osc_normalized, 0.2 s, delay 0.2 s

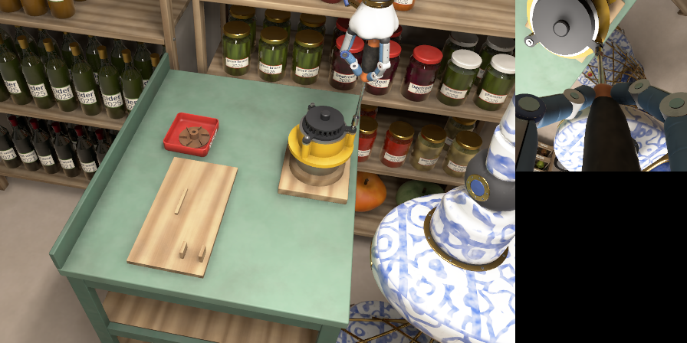R 297 -238 326, -6 0 -100, -99 -12 6, 18, tips 0 -14 146, 16 9 145, -16 9 146. Base. Camera 386 595 879, 10 -67 -73, -98 -18 3

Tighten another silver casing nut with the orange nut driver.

[-0.007, 0.003, -0.004, -0.004, 0.003, 0.709, 0.95, 0.000, 0.000, 0.000, 0.000, 0.000, 0.000, 0.000, 0.000, 0.000, 0.000, 0.000, 0.000]
